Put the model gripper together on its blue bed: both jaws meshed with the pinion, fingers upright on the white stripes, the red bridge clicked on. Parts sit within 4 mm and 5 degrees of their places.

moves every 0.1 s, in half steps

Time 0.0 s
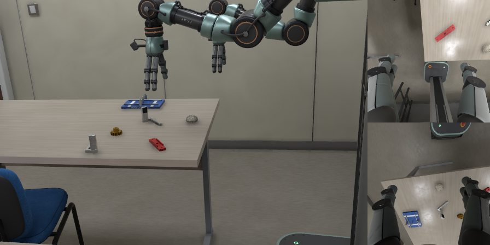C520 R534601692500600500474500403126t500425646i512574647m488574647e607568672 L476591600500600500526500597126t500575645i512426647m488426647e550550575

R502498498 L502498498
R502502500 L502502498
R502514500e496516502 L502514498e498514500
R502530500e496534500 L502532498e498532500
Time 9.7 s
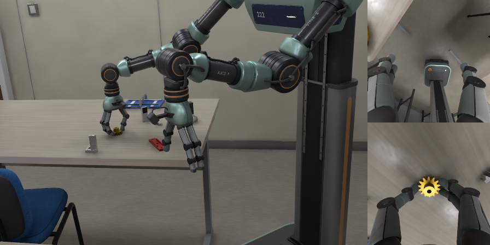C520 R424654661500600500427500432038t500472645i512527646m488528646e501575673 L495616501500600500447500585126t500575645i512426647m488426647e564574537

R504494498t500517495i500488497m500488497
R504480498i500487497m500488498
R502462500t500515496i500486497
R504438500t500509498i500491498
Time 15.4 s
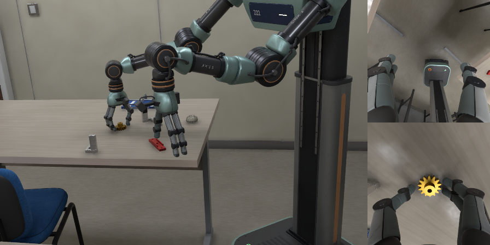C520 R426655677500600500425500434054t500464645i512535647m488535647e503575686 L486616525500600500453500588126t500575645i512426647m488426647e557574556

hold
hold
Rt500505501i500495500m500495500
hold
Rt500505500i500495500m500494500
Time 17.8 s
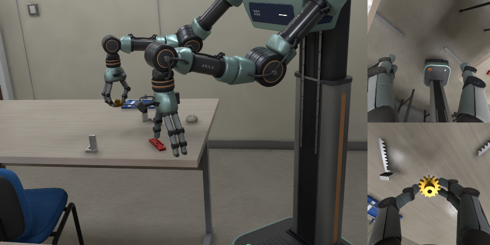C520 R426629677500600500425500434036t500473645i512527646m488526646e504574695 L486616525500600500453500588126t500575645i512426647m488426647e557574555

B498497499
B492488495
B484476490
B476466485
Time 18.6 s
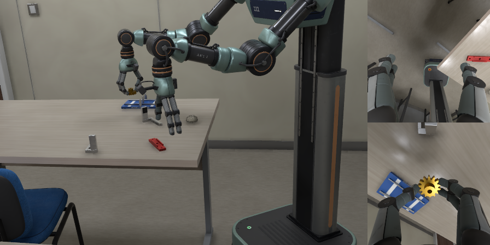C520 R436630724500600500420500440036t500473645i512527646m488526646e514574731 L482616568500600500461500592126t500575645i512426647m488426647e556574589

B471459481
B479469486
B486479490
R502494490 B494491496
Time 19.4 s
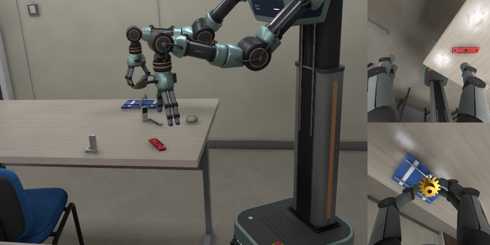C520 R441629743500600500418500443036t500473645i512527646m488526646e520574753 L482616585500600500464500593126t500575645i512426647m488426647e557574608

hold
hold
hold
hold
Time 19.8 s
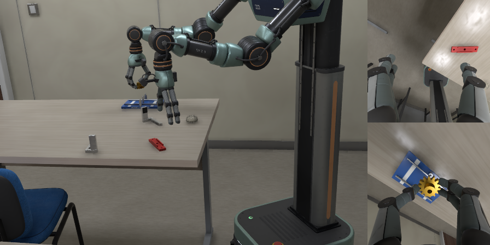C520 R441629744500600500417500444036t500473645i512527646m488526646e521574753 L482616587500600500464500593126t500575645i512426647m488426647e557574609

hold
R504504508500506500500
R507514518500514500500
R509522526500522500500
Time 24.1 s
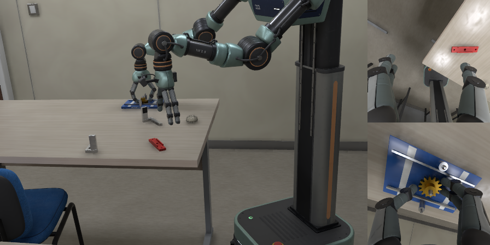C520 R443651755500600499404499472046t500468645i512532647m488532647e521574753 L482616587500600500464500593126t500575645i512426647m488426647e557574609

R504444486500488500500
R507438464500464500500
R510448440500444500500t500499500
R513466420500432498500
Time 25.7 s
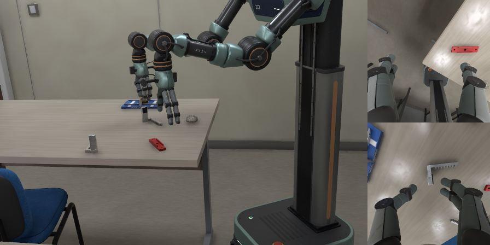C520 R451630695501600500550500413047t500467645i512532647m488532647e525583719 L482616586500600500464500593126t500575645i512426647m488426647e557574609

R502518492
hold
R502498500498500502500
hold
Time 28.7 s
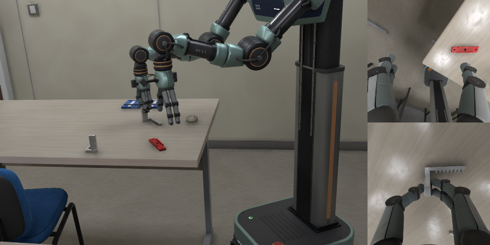C520 R450644694500600500553500415011t500485646i512513647m488513647e526584719 L482616586500600500464500593126t500575645i512426647m488426647e557574609

R502490502t500520491i500485494m500486494
R502474504500502502500i500484494
R502462514500518502500
R505458530500544500500i500484493
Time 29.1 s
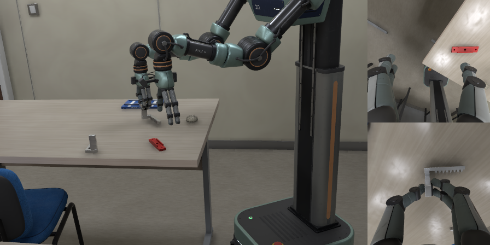C520 R450641695499600500551500414009t500486645i512513647m488513646e527584720 L482616586500600500464500593126t500575645i512426647m488426647e557574609

R506462548500564500500m500486494
R506474562500572500500
R508482570500578498500
R508484570498578500500
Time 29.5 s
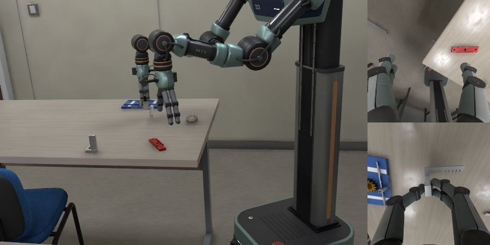C520 R451634708500600500499500400009t500486645i512513647m488513646e528585731 L482616586500600500464500593126t500575645i512426647m488426647e557574609

R508484572500580500500
R508484572500580500500
R508484570500580500500
R508484570500578500500
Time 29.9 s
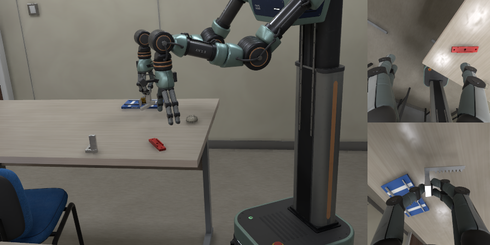C520 R453632722499600500448500414009t500486645i512513647m488513646e529583745 L482616586500600500464500593126t500575645i512426647m488426647e557574608

R506484570500578500500
R508486570498580500500
R508484570498580500500
R508484570500578500500
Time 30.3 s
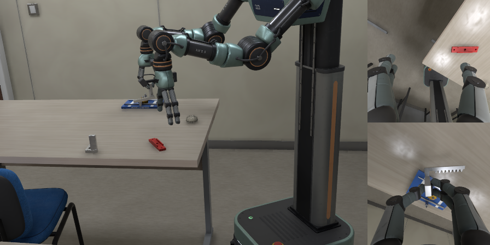C520 R454629739500600500406499465009t500486645i512513647m488513646e531578760 L482616586500600500464500593126t500575645i512426647m488426647e557574608

R508488562500572500500
R508494554500562500500
R505502540500546500500
R505510524500528502500
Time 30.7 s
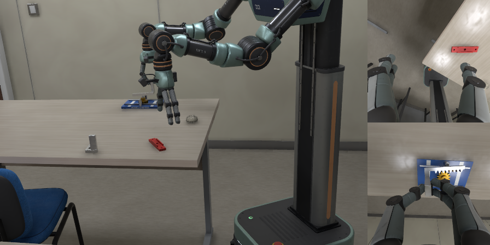C520 R455628751500600500401500511009t500486645i512513647m488513646e533573769 L482616587500600500464500593126t500575645i512426647m488426647e557574608

R504512510500514502500
hold
hold
hold
hold
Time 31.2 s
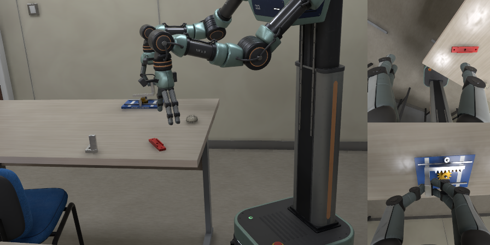C520 R455630752499600500401499517009t500486645i512513647m488513646e534573770 L482616586500600500464500593126t500575645i512426647m488426647e557574608

hold
R502496498
hold
R504496498
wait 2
R504504500500500504500
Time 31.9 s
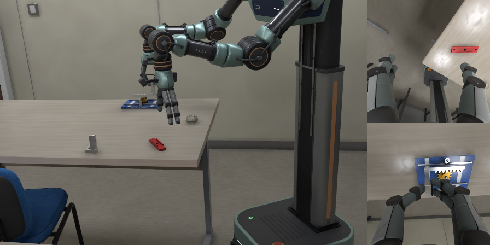C520 R455630752499600500401499517009t500486645i512513647m488513646e534573770 L482616586500600500464500593126t500575645i512426647m488426647e557574608

R506514500498500506500
R506522500498500506500
R504526500
R502522500
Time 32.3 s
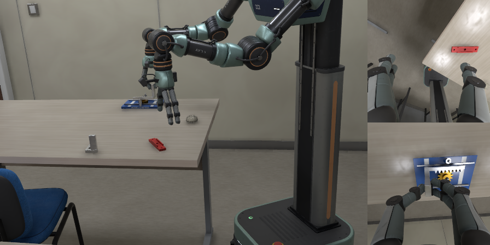C520 R456635752496600499401496517009t500486645i512513647m488513646e536574770 L482616587500600500464500593126t500575645i512426647m488426647e557574608

R502516498
R502508498
R504504500
R504500502
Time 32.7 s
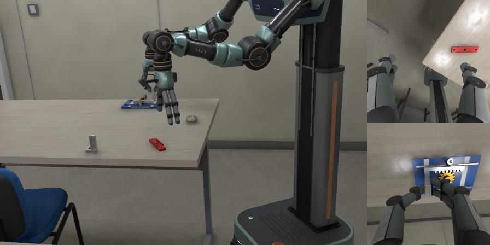C520 R456638752496600499401496517009t500486645i512513647m488513646e537575769 L482616586500600500464500593126t500575645i512426647m488426647e557574608

R504500504
R502502502
R502504500
R502506500
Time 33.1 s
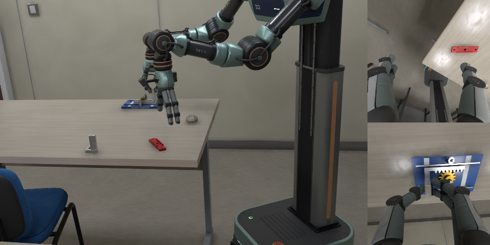C520 R456639753496600499401496517009t500486645i512513647m488513646e537576769 L482616587500600500464500593126t500575645i512426647m488426647e557574608

R504508500
hold
hold
hold
R502498498t500509497i500491497m500493497
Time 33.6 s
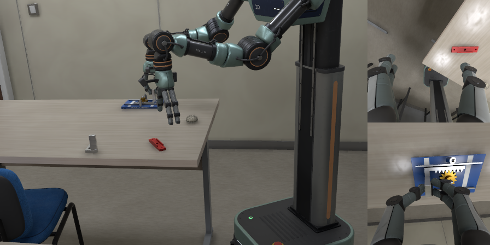C520 R456641753495600499401496517009t500486645i512513647m488513646e537576768 L482616586500600500464500593126t500575645i512426647m488426647e557574608

Rt500499500i500499500m500499500
Rt500499500i500502500m500502500
Rt500498500i500503500m500503500
Rt500497500i500504500m500504500
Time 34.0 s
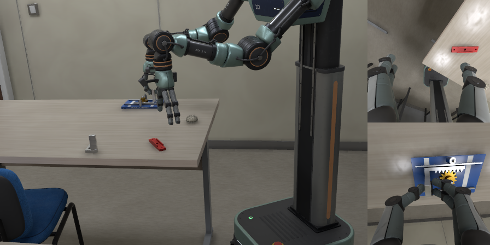C520 R456641753495600499401496517014t500484646i512515647m488515647e537576768 L482616586500600500464500593126t500575645i512426647m488426647e557574608

Rt500493500i500508500m500507500
Rt500493500
Rt500496500i500504499
hold
hold
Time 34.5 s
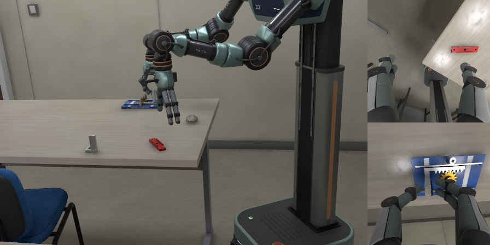C520 R456641753495600499401496517027t500477646i512521647m488521647e537576768 L482616586500600500464500593126t500575645i512426647m488426647e557574608

R502490500
R502478500
R504466500
R504456500
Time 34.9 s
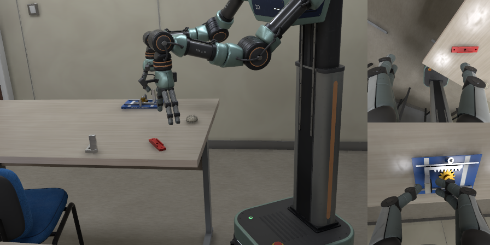C520 R456638753495600499401496517027t500477646i512521646m488521647e537575770 L482616586500600500464500593126t500575645i512426647m488426647e557574608

R502456500
R502464500
R502476498
hold
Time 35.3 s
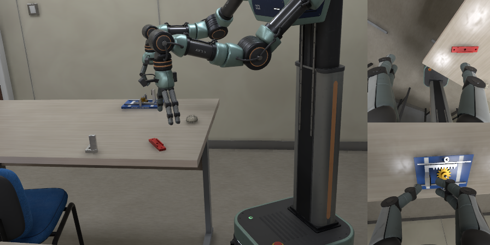C520 R456630753495600499401496517027t500477646i512521646m488521647e536572773 L482616587500600500464500593126t500575645i512426647m488426647e557574608

hold
hold
B500500503
R504496500 B501501511
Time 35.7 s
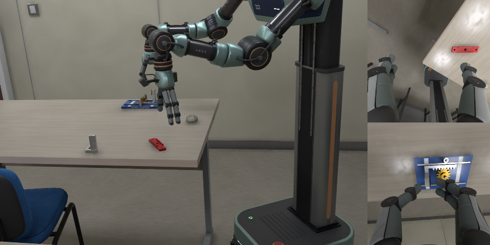C520 R455630752496600499401496516027t500477646i512521646m488521647e536572773 L483616586500600500464500593126t500575645i512426647m488426647e557574608

B503502522
B505503534
B506505546
B506506555
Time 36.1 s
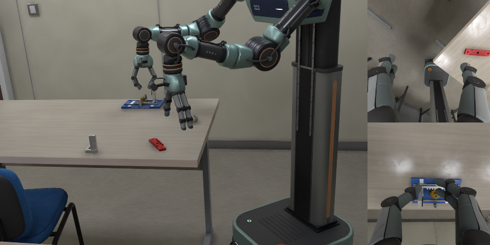C520 R448630736496600498400496507027t500477646i512521646m488521647e526572764 L490616573500600500455500589126t500575645i512426647m488426647e562574602

B507506564
B508507569
B509508574
B509508576
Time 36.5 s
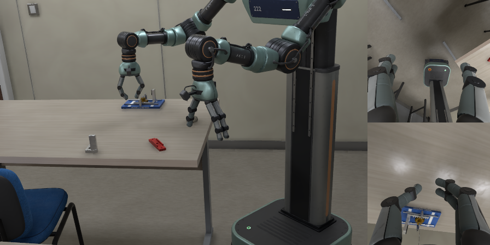C520 R437630697496600498401496486027t500477646i512521646m488521647e508572741 L512616547500600500438500578126t500575645i512426647m488426647e577574590

B509507578
B508507576
B508507572
B508507568
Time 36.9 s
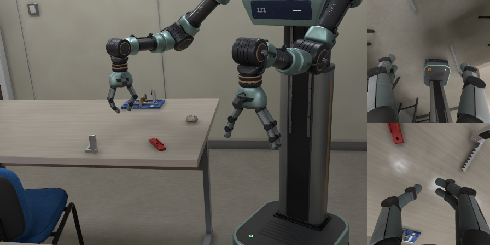C520 R435630648497600497408496461027t500477646i512521646m488521647e493572712 L546616522500600500420500560126t500575645i512426647m488426647e595574581

B507506560
R502498500 B506505551
B505504541
B504503531
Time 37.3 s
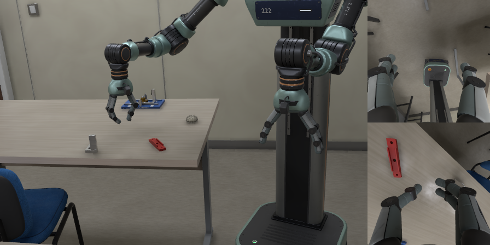C520 R440630620497600496414496448027t500477646i512521646m488521647e487572690 L568616511500600500412500548126t500575645i512426647m488426647e609574577

B502502518
B501501507
hold
hold
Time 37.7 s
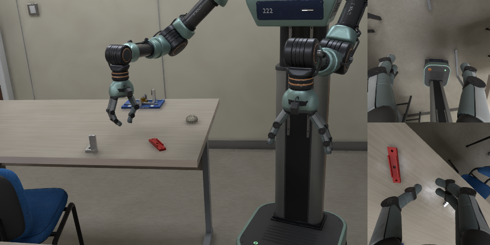C520 R441630617497600496416496447027t500477646i512521646m488521647e487572685 L571616510500600500411500546126t500575645i512426647m488426647e612574576

hold
hold
hold
hold
hold
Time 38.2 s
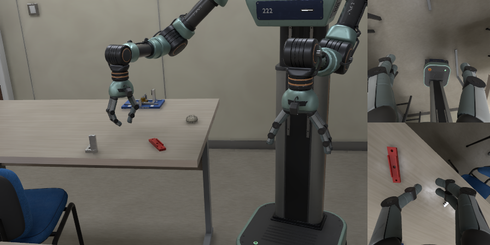C520 R441630617497600496416496447027t500477646i512521646m488521647e487572685 L571616510500600500411500546126t500575645i512426647m488426647e612574576

R488496502502488502500
R472496501506472504500
R456496499510458506500
R448496500510450508500
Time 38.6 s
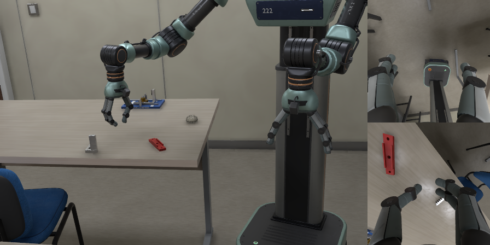C520 R435629617495600500427496432027t500477646i512521646m488521647e486572680 L571616510500600500411500546126t500575645i512426647m488426647e612574576

R442496500510446510500
R440496502510444512500
R442496502508444514500
R444496502508444514500
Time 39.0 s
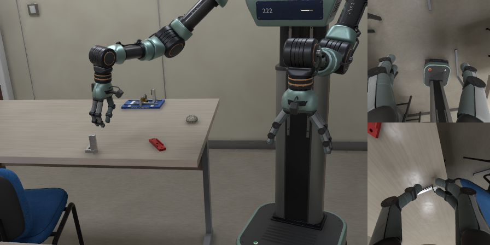C520 R423629617489599503456498410027t500477646i512521646m488521647e484571672 L571616510500600500411500546126t500575645i512426647m488426647e612574576

R452500502506450514500
R460506501504458512500
R476512501502472508500
R488514500500486504500
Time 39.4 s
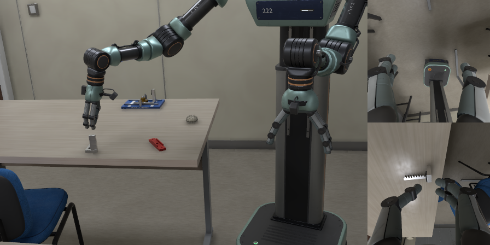C520 R412631617479598502491500400027t500477646i512521646m488522647e483570669 L571616510500600500411500546126t500575645i512426647m488426647e612574576

R498508502500494502500
hold
hold
hold
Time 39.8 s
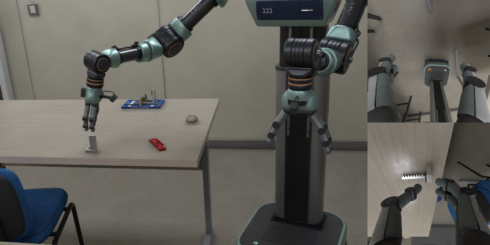C520 R411633617478598501494500400027t500477646i512521646m488522647e484570669 L571616510500600500411500546126t500575645i512426647m488426647e612574576

R502516500
R500534500
R502538500
R502534502
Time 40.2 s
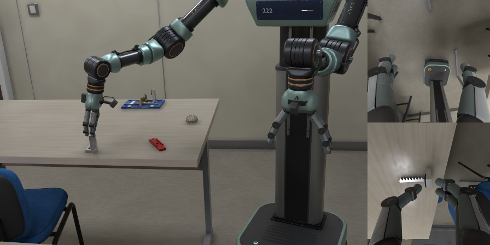C520 R411639617479598501494500400027t500477646i512521646m488522647e485571666 L571616510500600500411500546126t500575645i512426647m488426647e612574576

R502528502
R504520500
R504510500
hold
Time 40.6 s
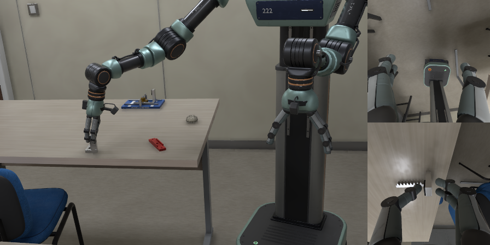C520 R411644617478598501494500400027t500477646i512521646m488522647e485571664 L571616510500600500411500546126t500575645i512426647m488426647e612574576

hold
Rt500505500i500496500m500495500
Ri500495500
Rt500505500m500495500
Rt500505500i500495500m500494500
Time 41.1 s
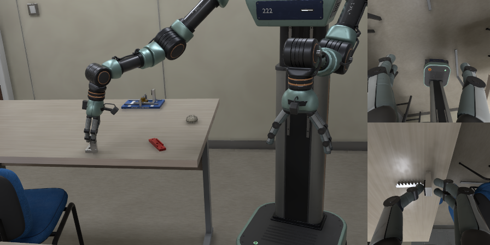C520 R411644617478598501494500400019t500481646i512518646m488518647e485571664 L571616510500600500411500546126t500575645i512426647m488426647e612574576

Rt500505500i500495500m500494500
Rt500506500i500495500m500494500
Rt500501500i500495500m500497500
Rt500507497i500495498m500494498
Rt500514493i500490496m500489495
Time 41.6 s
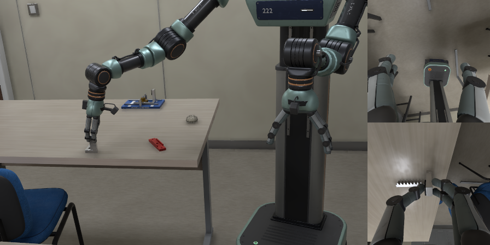C520 R411644617478598501494500400011t500484646i512513647m488513647e485571664 L571616510500600500411500546126t500575645i512426647m488426647e612574576

Rt500521490i500486494m500485493
R502494502i500487494
R504480502i500486494m500485494
R504462502m500485493
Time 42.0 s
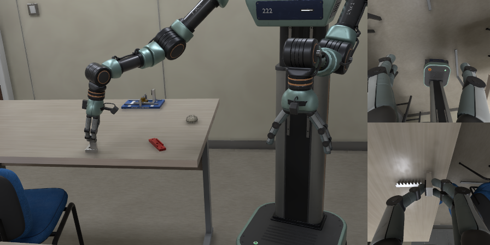C520 R411643617478598501494500400009t500486645i512513646m488512647e485571665 L571616510500600500411500546126t500575645i512426647m488426647e612574576

R502438502
R502420500
R502416502
R504426502
